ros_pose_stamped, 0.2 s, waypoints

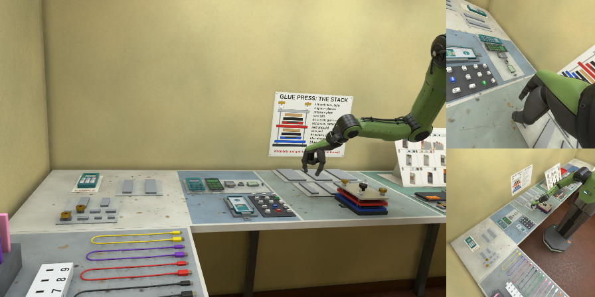R 377 -382 122, 2 -1 -100, 67 -74 2, 19, tips 15 23 124, 15 71 126, 7 44 74, -10 40 66. Base. Camera 786 839 478, -5 -97 -23, -100 3 7
pose: {position: {x: 0.3766, y: -0.3815, z: 0.1218}, orientation: {x: 0.933, y: 0.361, z: 0.007, w: 0.010}}
gripper: {position: 0.0191}
thumb: {thumb_x: 0.0150, thumb_y: 0.0231, thumb_z: 0.1242}
index: {index_x: 0.0150, index_y: 0.0706, index_z: 0.1256}
middle: {middle_x: 0.0067, middle_y: 0.0440, middle_z: 0.0736}
ring: {ring_x: -0.0099, ring_y: 0.0402, ring_z: 0.0658}
base: {forward: 0.0000, left: 0.0000, turn_left: 0.000}

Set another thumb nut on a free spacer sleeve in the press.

pose: {position: {x: 0.3772, y: -0.3814, z: 0.1215}, orientation: {x: 0.933, y: 0.361, z: 0.006, w: 0.009}}
thumb: {thumb_x: 0.0146, thumb_y: 0.0235, thumb_z: 0.1243}
index: {index_x: 0.0149, index_y: 0.0700, index_z: 0.1256}
middle: {middle_x: 0.0067, middle_y: 0.0439, middle_z: 0.0737}
base: {forward: 0.0533, left: 0.0005, turn_left: 0.021}
